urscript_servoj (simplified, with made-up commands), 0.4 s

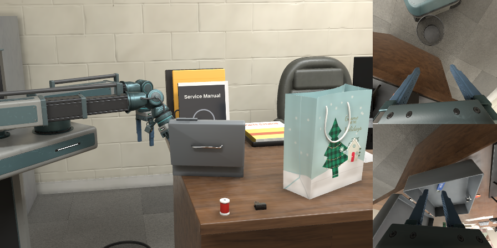R joints -62 108 130 -24 -69 59, 472 424 53, 50 13 -86, -14 99 7, 34. L joints 77 9 3 0 -90 0, 144 572 18, 0 0 -100, -97 23 0, 80. Torso joints 528. Camera 1361 -765 556, -58 78 -25, 81 59 -1
right: servoj([-1.0761, 0.108, 0.130, -0.4143, -1.2093, 1.0303])
right: rq_move(147)
left: servoj([1.3408, 0.009, 0.003, -0.0001, -1.5694, -0.0029])
left: rq_move(0)
set_torso([0.528])

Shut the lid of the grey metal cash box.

right: servoj([-1.1093, 0.050, 0.070, -0.7255, -0.9732, 1.4499])
right: rq_move(20)
